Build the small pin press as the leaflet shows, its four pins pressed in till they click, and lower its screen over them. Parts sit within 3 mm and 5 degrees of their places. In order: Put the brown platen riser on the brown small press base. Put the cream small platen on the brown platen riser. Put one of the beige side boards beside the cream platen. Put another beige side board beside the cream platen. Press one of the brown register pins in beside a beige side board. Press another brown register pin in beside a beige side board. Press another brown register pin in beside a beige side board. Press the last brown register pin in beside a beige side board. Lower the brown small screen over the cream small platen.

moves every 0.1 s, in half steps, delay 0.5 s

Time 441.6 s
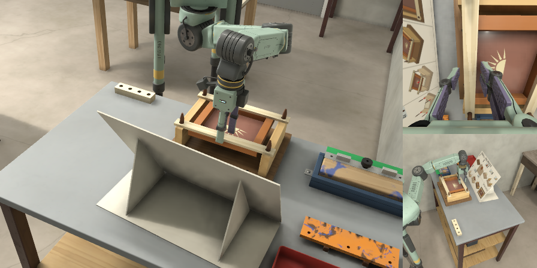C538 R525662468499600500540500591042e566631544

R500476500
R500492500
hold
hold
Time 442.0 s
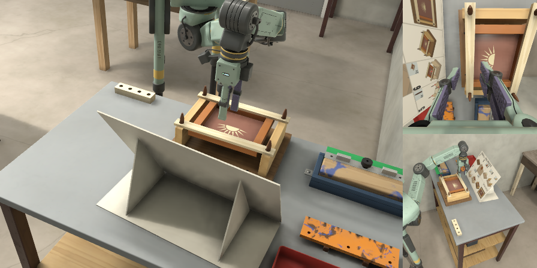C538 R525644468499600500541500591042e559621543

hold
hold
hold
hold
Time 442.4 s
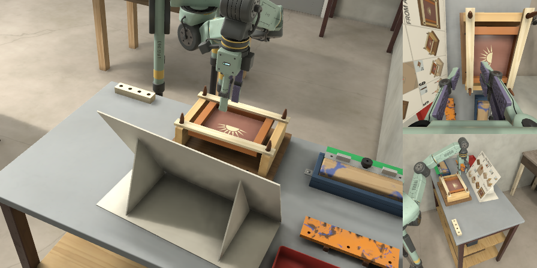C538 R525639468499600500541500591042e556618543

hold
hold
hold
hold
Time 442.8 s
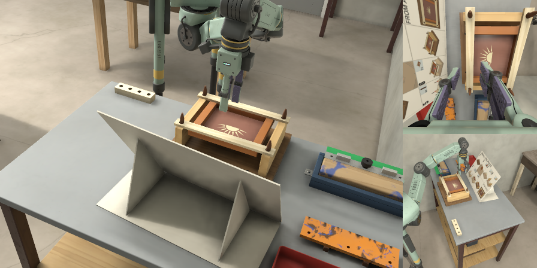C538 R525639468499600500541500591042e556618543

hold
hold
hold
hold
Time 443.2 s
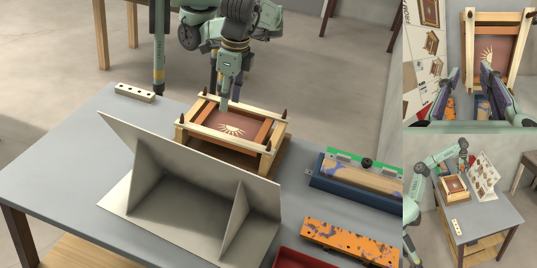C538 R525639468499600500541500591042e556618543

done
